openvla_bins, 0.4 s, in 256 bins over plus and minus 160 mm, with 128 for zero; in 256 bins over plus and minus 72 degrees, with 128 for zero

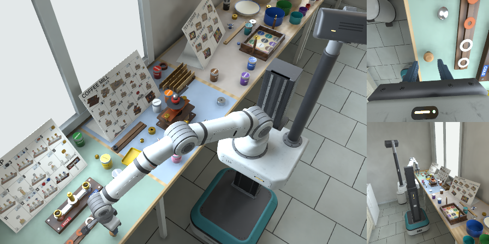R -297 431 1342, 0 62 78, -81 -46 37, 46. Base. Camera 1410, 0 -62 -78

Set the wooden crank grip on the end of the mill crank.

128 147 157 128 128 128 107 128 128 128
